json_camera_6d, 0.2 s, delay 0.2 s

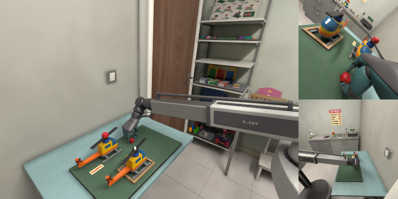R -109 244 941, -2 93 37, -64 27 -72, 19, tips 15 21 121, 15 74 123, 6 36 86, -8 32 78, -18 32 70. Base. Camera 613, 2 -93 -37
{"arm": {"position": [-0.109, 0.244, 0.941], "rotation": [0.769, 0.254, -0.587, -0.639, 0.274, -0.719], "gripper": 0.019, "thumb": [0.015, 0.021, 0.121], "index": [0.015, 0.074, 0.123], "middle": [0.006, 0.036, 0.086], "ring": [-0.008, 0.032, 0.078], "little": [-0.018, 0.032, 0.070]}, "base": [0.000, 0.000, 0.000]}

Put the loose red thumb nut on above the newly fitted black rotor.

{"arm": {"position": [-0.108, 0.245, 0.943], "rotation": [0.768, 0.255, -0.587, -0.640, 0.274, -0.718], "gripper": 0.015, "thumb": [0.015, 0.025, 0.121], "index": [0.015, 0.071, 0.123], "middle": [0.006, 0.036, 0.087], "ring": [-0.009, 0.031, 0.078], "little": [-0.017, 0.032, 0.070]}, "base": [0.000, 0.000, 0.000]}
